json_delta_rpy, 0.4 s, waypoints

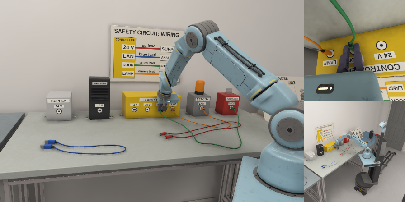R 619 -358 879, 29 -33 -90, 76 65 1, 11. Base. Camera 162 744 1230, 41 -88 -25, -90 -43 6

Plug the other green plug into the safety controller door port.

{"arm": {"position": {"x": 6.7, "y": -9.3, "z": 0.0}, "rotation": {"roll": -0.4, "pitch": -0.3, "yaw": 0.1}, "grip": 0.00}, "base": {"forward": 0.0, "left": -0.1, "turn_left": 0.0}}
